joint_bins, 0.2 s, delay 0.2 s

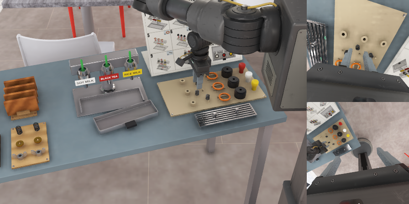R joints 145 -7 -133 103 -30 43 -158, 457 -8 447, 0 0 -100, 0 -100 0, 110. L joints 81 42 -120 102 -56 -14 72, 450 324 63, 0 1 -100, 97 26 0, 34. Torso joints 868. Base. Camera -840 465 1131, 74 2 -67, 0 -100 -3

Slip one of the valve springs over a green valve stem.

128 128 128 128 128 128 128 255 128 128 128 128 128 128 128 78 128 128 128 128
